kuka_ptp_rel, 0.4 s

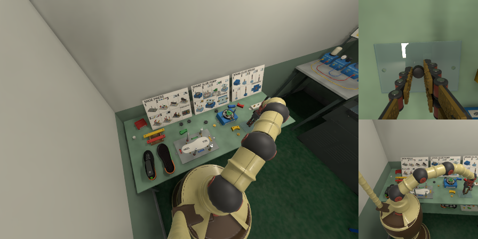R joints 51 63 20 47 0 49 -63, 515 -606 32, 0 -1 -100, -21 98 -1, 20. Torso joints 385. Base. Camera 48 170 1014, 54 -10 -83, -18 -98 0

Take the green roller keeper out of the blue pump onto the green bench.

PTP_REL {A1 0.00, A2 -0.14, A3 0.07, A4 0.14, A5 0.00, A6 -0.10, A7 0.00}
GRIP(36.2)
